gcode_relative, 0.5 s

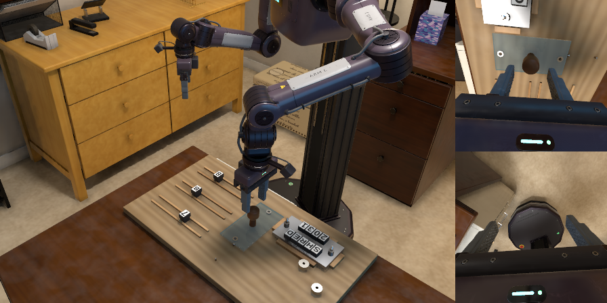R 417 -146 892, 0 0 -100, -34 -94 0, 110. L 416 458 873, 1 0 -100, 90 45 0, 53. Base. Camera 778 1218 1656, -28 -75 -60, -94 35 1

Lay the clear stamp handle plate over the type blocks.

T2 G91 G1 X0.3 Y-0.3 Z-34.8
